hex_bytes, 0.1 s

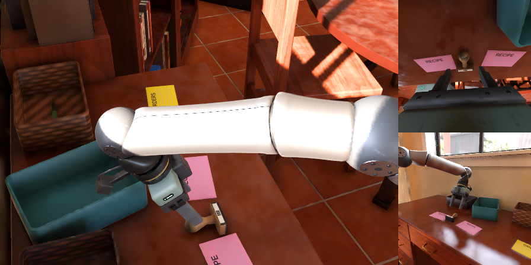R -15 661 569, 45 88 14, -30 0 95, 66. Camera 740, 0 65 76, 100 0 0

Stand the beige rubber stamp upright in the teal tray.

8298018697FF7A4801656
